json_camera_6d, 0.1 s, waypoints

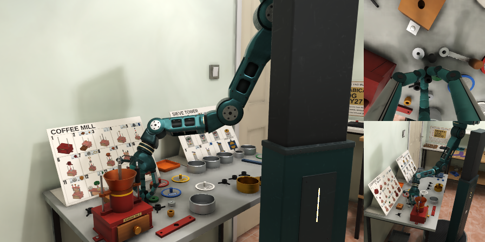R -136 264 1026, 2 98 18, 74 -13 66, 8, tips 0 -6 151, 13 8 152, -14 8 152. Base. Camera 481, -2 -98 -18
{"arm": {"position": [-0.136, 0.264, 1.026], "rotation": [-0.676, -0.121, 0.727, 0.737, -0.135, 0.663], "gripper": 0.008, "thumb": [0.000, -0.006, 0.151], "index": [0.013, 0.008, 0.152], "middle": [-0.014, 0.008, 0.152]}, "base": [0.000, 0.000, 0.000]}

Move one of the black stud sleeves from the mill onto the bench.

{"arm": {"position": [-0.137, 0.264, 1.026], "rotation": [-0.664, -0.121, 0.738, 0.747, -0.129, 0.652], "gripper": 0.013, "thumb": [0.000, -0.009, 0.151], "index": [0.014, 0.009, 0.152], "middle": [-0.016, 0.009, 0.152]}, "base": [0.000, 0.000, -0.001]}
